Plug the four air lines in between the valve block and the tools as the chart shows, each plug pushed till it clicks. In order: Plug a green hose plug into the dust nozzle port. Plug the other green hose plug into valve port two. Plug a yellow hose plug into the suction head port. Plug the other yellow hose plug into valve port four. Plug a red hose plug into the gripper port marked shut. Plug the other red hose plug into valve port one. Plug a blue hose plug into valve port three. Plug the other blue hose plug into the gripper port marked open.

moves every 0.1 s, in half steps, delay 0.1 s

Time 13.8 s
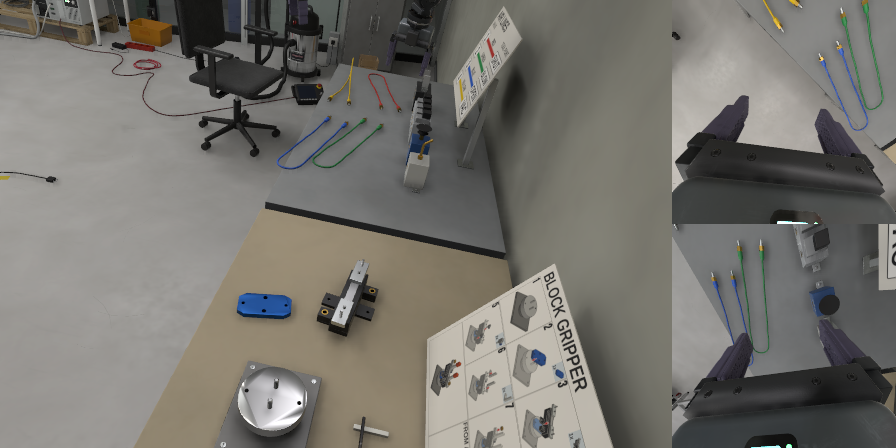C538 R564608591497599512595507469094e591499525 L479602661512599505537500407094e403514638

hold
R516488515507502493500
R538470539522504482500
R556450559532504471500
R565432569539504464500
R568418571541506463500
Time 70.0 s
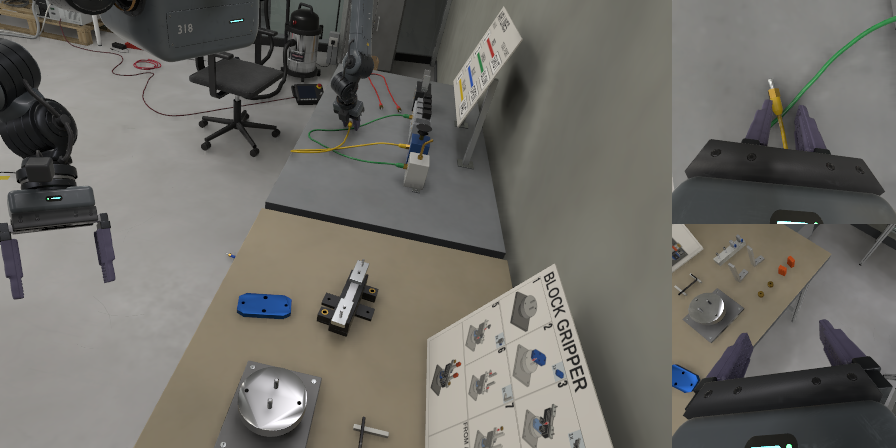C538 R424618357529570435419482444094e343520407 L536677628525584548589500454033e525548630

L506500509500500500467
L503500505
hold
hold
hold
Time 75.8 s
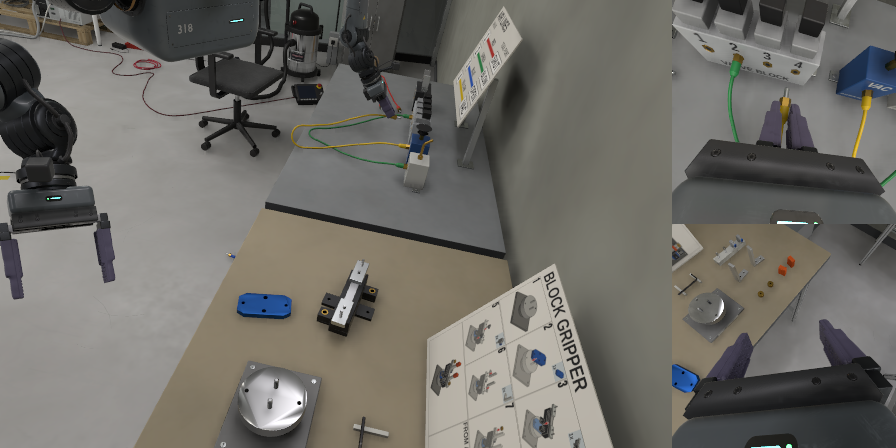C538 R424618357529570435419482444094e343520407 L570661622561579492486500401013e523531630

L526522492500500500500
hold
hold
hold
hold
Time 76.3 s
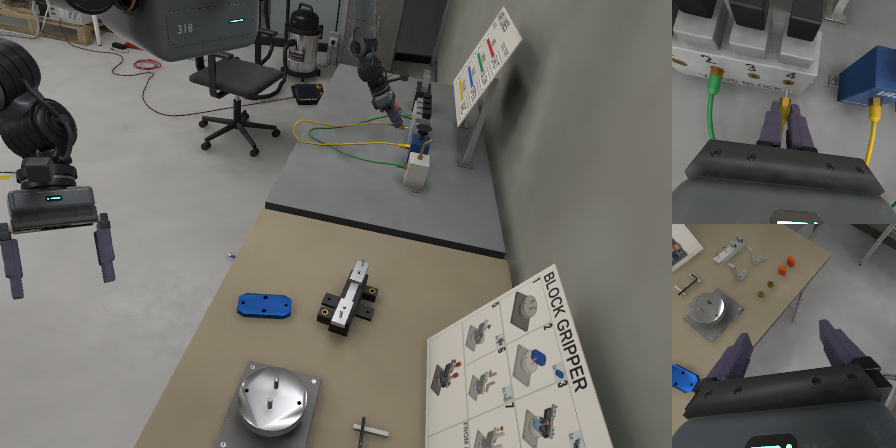C538 R424618357529570435419482444094e343520407 L576667619560579490483500401013e524537630

L504500499
L511500498
L513500498
L514500499
L515498497
L515496497
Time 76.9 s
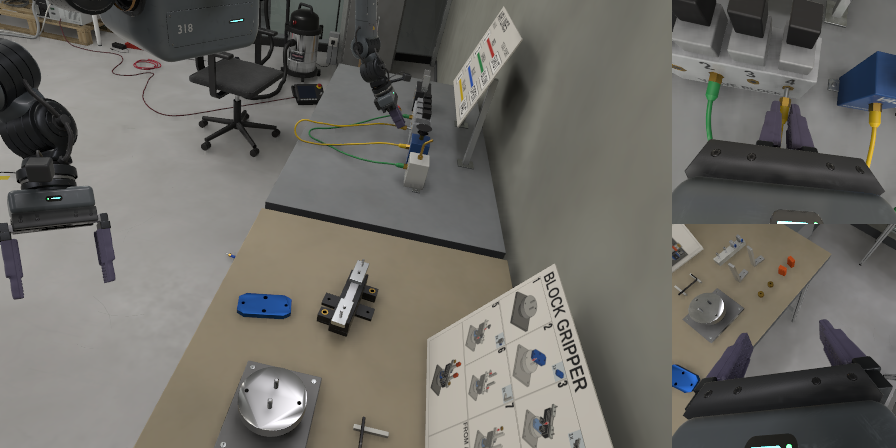C538 R424618357529570435419482444094e343520407 L578667619560579490483500401013e524537630

L519496497500498498500
L521494496499498496500
L525492496
L525490496499500496500
L529490495499500492500
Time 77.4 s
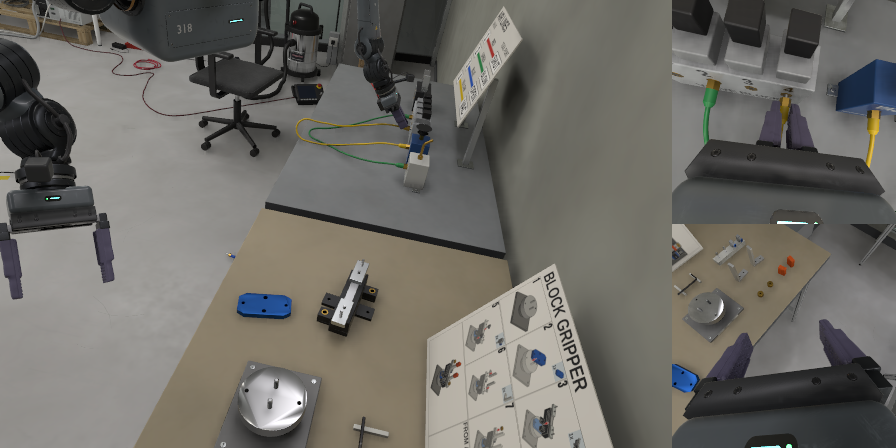C538 R423618357529570435419482444094e343520407 L581667618560579490484500401013e524537630

L536488494
L540486493497498491500
L542486491
L527492495499500494500
L512496500501500496500
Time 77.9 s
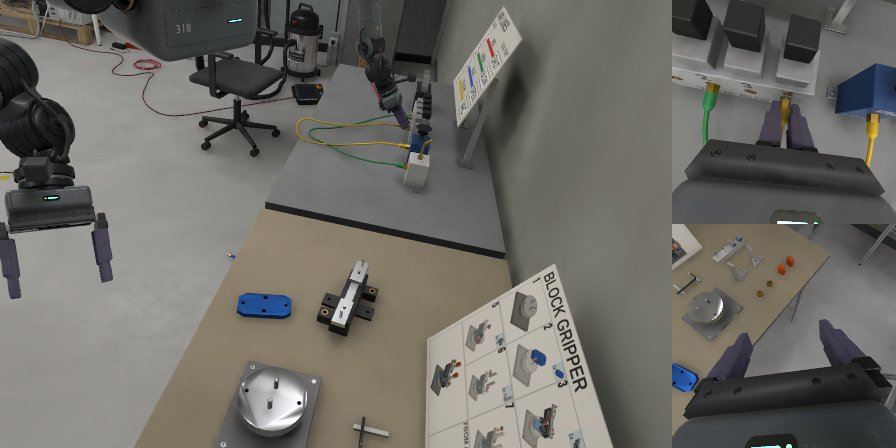C538 R423618357529571435419481444094e343520407 L582667618560580490484500401014e524537630

L502500502500500498500
L495502503500500500500
L493504503
hold
L494502501502500502500
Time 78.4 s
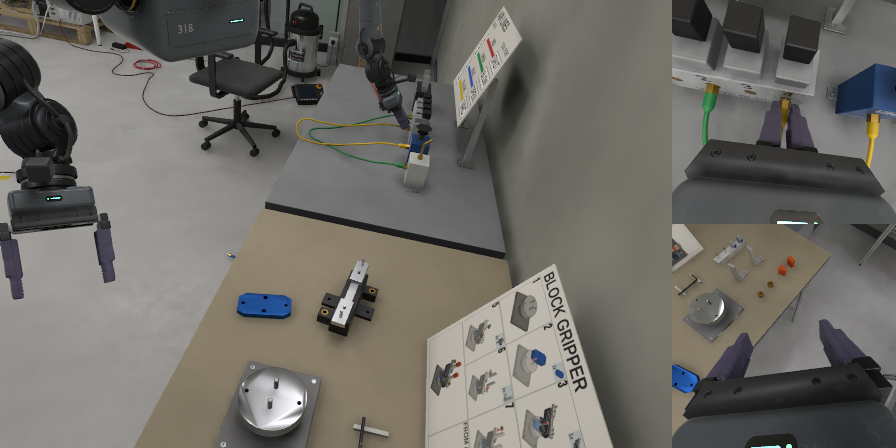C538 R424618357529570435419482444094e343519407 L582667618560579490484500401013e524537630

hold
hold
L495502503500500502511
hold
hold
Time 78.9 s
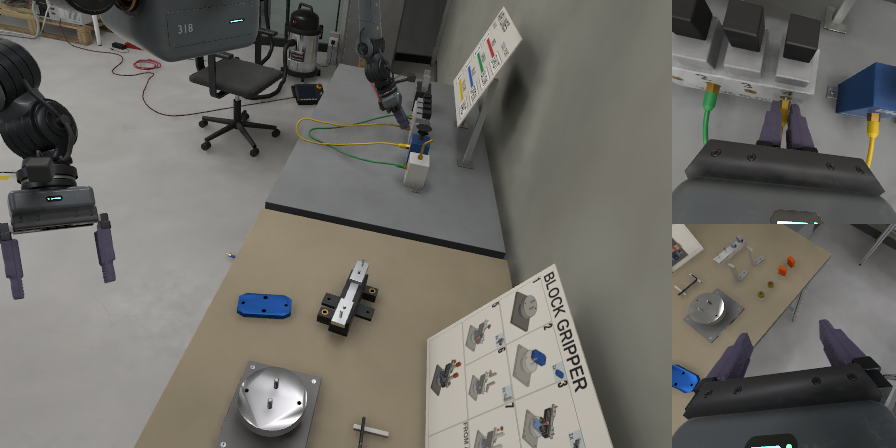C538 R424618357529570435419482444094e343520407 L582667618560579490484500401013e524537630

hold
hold
hold
hold
hold
L502500498
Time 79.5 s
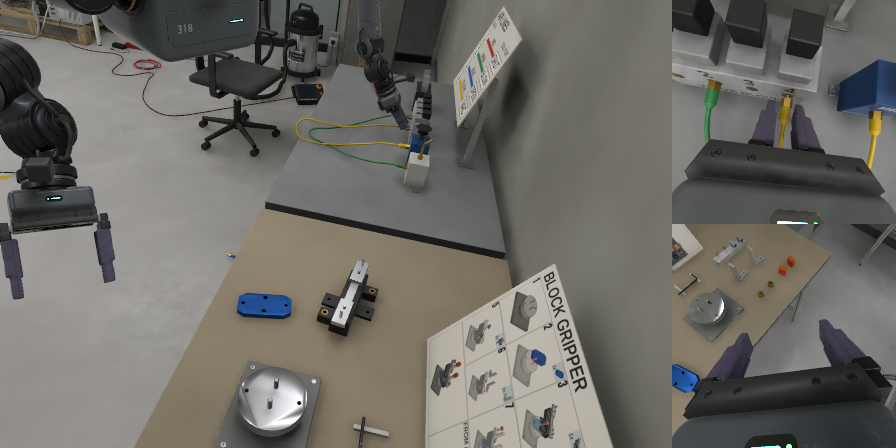C538 R424618357529570435419482444094e343520407 L581667619560580490484500401024e524537630

L502504498
L504508499500502500500
L504506499
L502502500
hold
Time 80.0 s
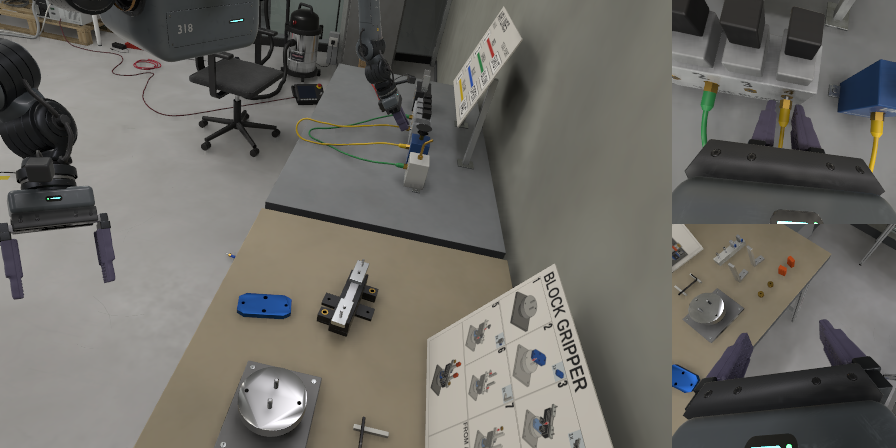C538 R424618357529570435419482444094e343520407 L582668618559580490483500401024e524539630

L500500500500500500476
hold
hold
hold
hold
hold
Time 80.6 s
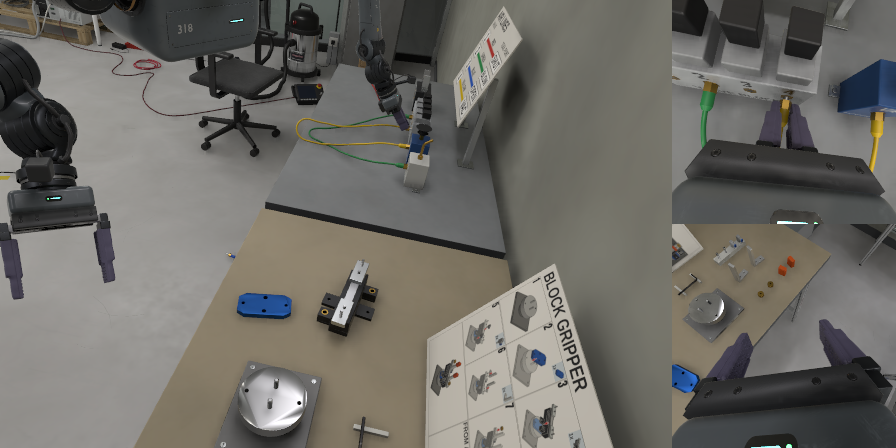C538 R424618357529570435419482444094e343520407 L582668618559580490483500401013e524539630

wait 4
L502500502
hold
hold
hold
L504498503
L508496501500498500500
L516494499500498498500
L523492498499498494500
L529490497
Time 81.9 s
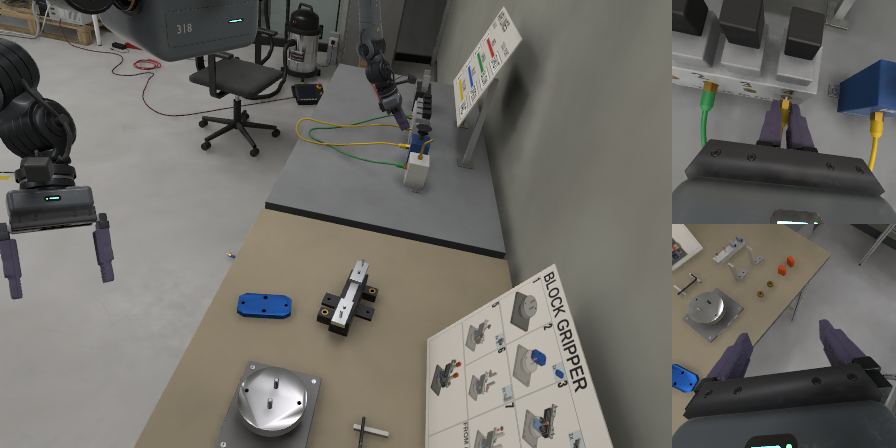C538 R423618357529570435419482444094e343520407 L582668618559580490483500401013e524538630

L535488496499498492500
L542486495
L548484494498498489500
L542484493
L529488497499500492500
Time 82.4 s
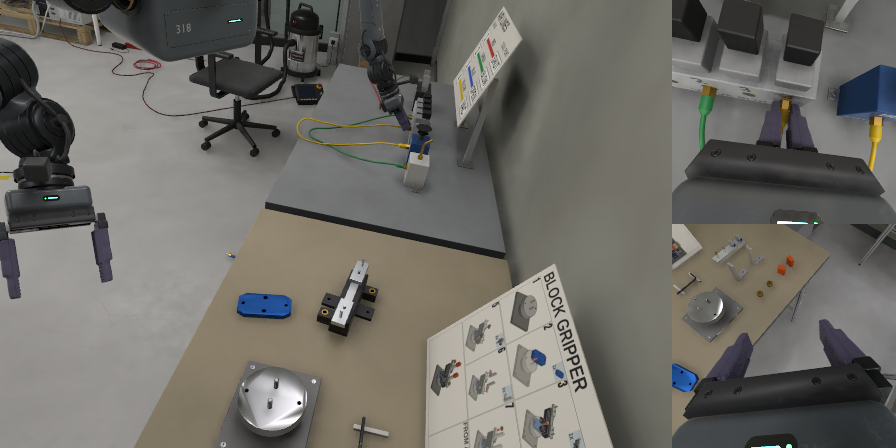C538 R423618357529571435419481444094e343520407 L583668618559580490484499401013e524538630

L514494503501500496500
L503498505500500498500
L497502506500500500500
L495502505
hold
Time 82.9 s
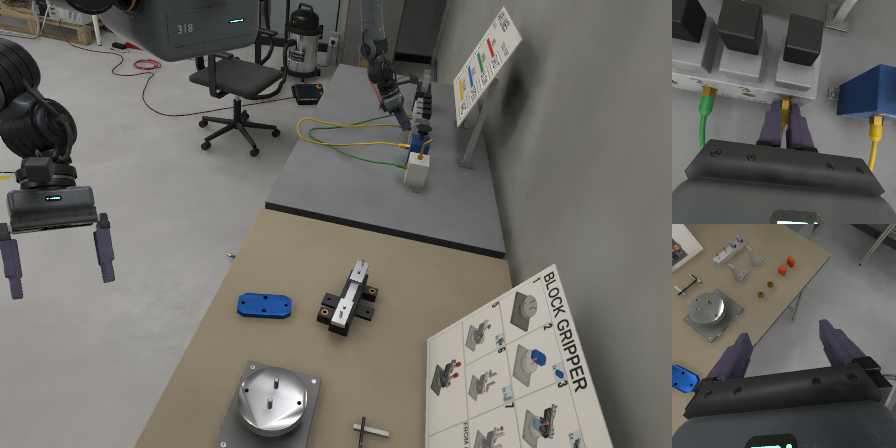C538 R424617357529570435419482444094e343519407 L583668618558581489483499401013e525538629

hold
L499500504502498500518
L502500502
L501498504
L500498502500500498500
L498498500
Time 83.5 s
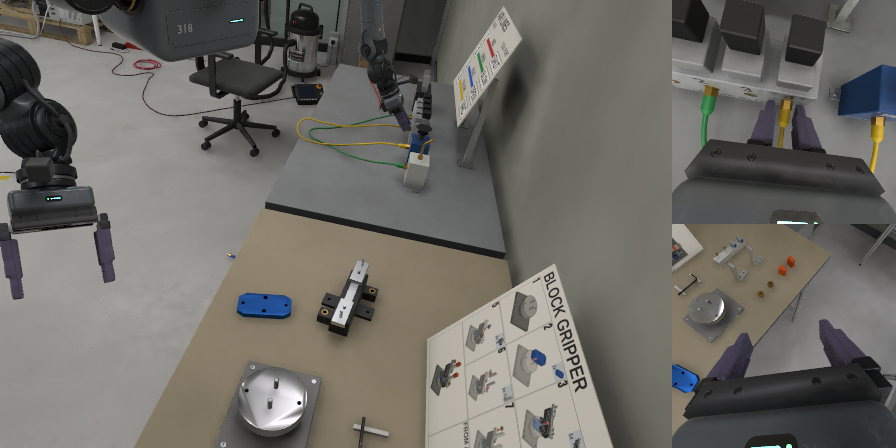C538 R424618357529570435419482444094e343520407 L583668619559581490484500401032e525538630

L496498499
L498496500
L496494501
L483480503
L469462504e483460505
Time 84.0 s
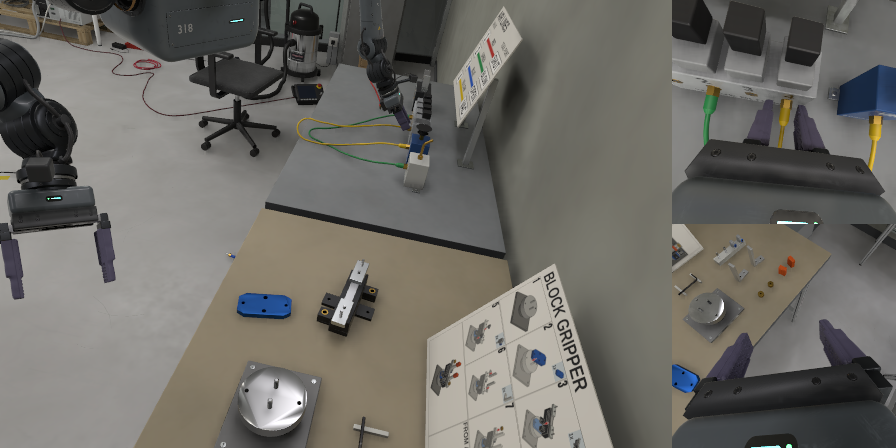C538 R424618357529570435419482444094e343520407 L583667619559580490483500401031e524537630

L454442508
L439432511
L424436515
L418442514
L421440512
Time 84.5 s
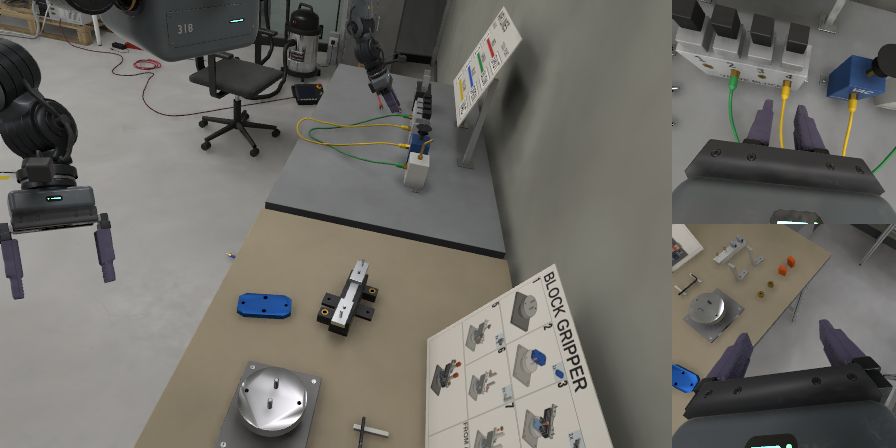C538 R424618357529570435419482444094e343520407 L570653621559580491484501401031e519521629

L427438511
L441448512
L456460508
L477478502
L494494501
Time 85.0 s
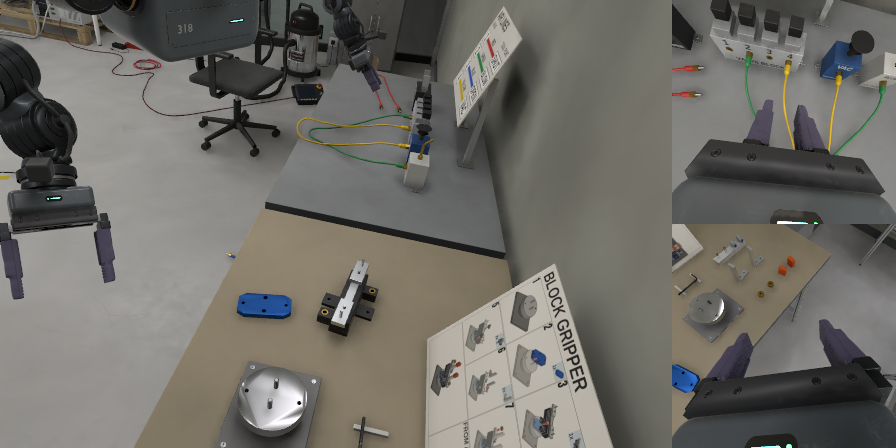C538 R424618357529570435419482444094e343520407 L550637624559580491484501401031e513507625

hold
hold
hold
hold
B501504503
B505514512
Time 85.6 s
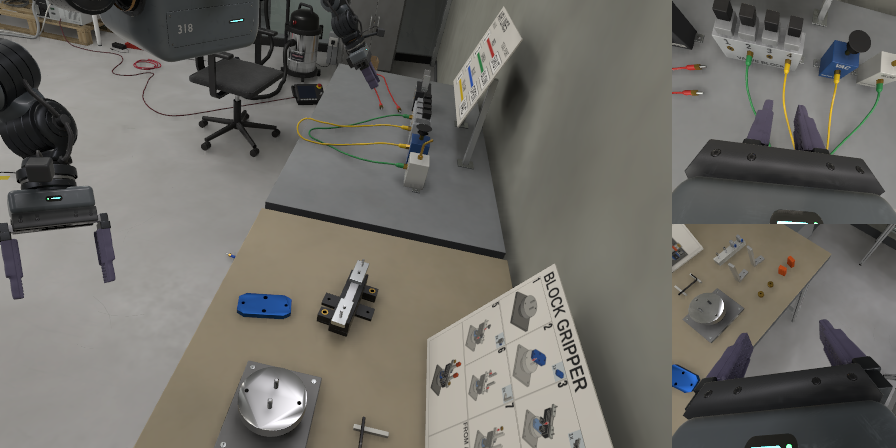C538 R424618357529570435419482444094e343520407 L549636624559580490484500401031e513506625

B511527525
L507494505500500500500 B515540537
B518549545
B519553548
B519552547
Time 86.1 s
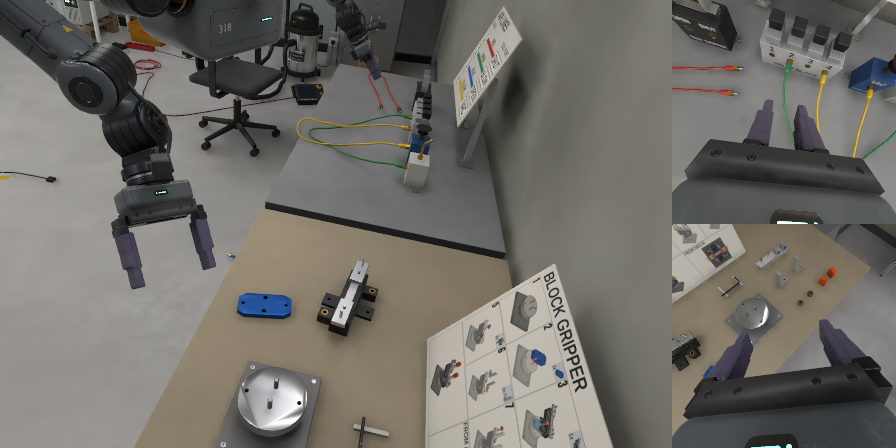C538 R462618369537570439427482434094e371519408 L553636650560580498496500400031e517506643

B518547543
L498502498 B515539536
B510527525
B505513512
hold
